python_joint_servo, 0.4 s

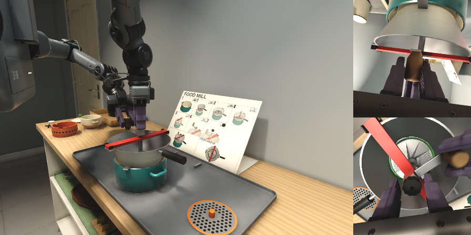R joints 139 -7 -131 115 -30 27 -145, 366 26 205, 0 0 -100, 12 99 0, 40. L joints 97 72 -121 136 -19 11 63, 342 93 195, 7 -84 -53, 100 8 0, 27. Torso joints 567. Base. Camera 203 -573 381, 43 87 -24, 90 -44 2
right.servo_j([2.418, -0.116, -2.290, 2.007, -0.517, 0.477, -2.529])
right.gripper.move(0.040)
left.servo_j([1.694, 1.251, -2.109, 2.368, -0.337, 0.200, 1.107])
left.gripper.move(0.027)
torso.move(0.567)
base.move(0.000, 0.000, 0.000)

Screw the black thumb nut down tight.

right.servo_j([2.432, -0.127, -2.304, 2.008, -0.491, 0.483, -2.667])
right.gripper.move(0.000)
